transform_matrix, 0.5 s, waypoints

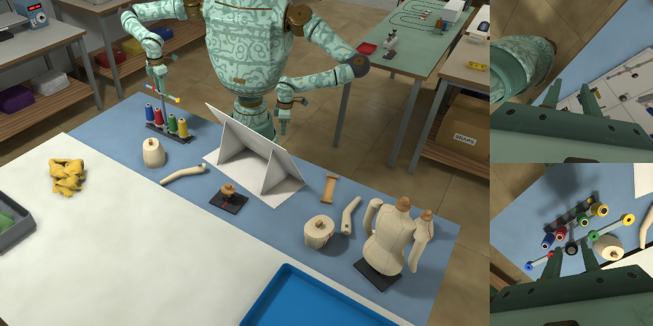R 344 -306 251, 0 0 -100, 54 84 0, 35. L 295 261 132, 0 0 -100, 96 27 0, 37. Base. Camera 1631 592 1135, -70 -27 -66, -36 93 0
right matrix: -0.841 0.542 -0.002 0.344 0.542 0.841 -0.001 -0.306 0.002 -0.002 -1.000 0.251; gripper: 0.035
left matrix: -0.273 0.962 -0.002 0.295 0.962 0.273 0.002 0.261 0.002 -0.001 -1.000 0.132; gripper: 0.037
base: 0.000 0.000 0.000

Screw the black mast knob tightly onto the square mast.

right matrix: -0.915 -0.404 -0.001 0.344 -0.404 0.915 -0.001 -0.306 0.001 0.000 -1.000 0.251
